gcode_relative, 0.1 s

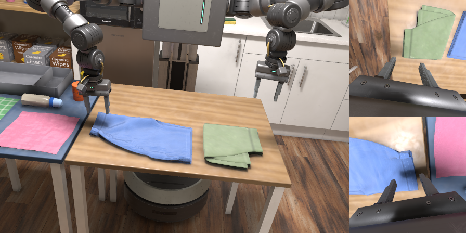R 472 -297 81, 0 9 -100, -2 -100 -9, 62. L 479 319 212, 0 0 -100, -19 -98 0, 62. Base. Camera 1506 -22 723, -85 2 -53, -3 100 9

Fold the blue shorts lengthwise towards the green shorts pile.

T1 G91 G1 X-1.0 Y-2.0 Z0.7 A0.0 B0.0 C-0.5 S61.9
T2 G91 G1 X1.3 Y-1.5 Z0.3 A0.0 B0.0 C-0.5 S61.5
M100 (base) -0.2 0.0 0.4
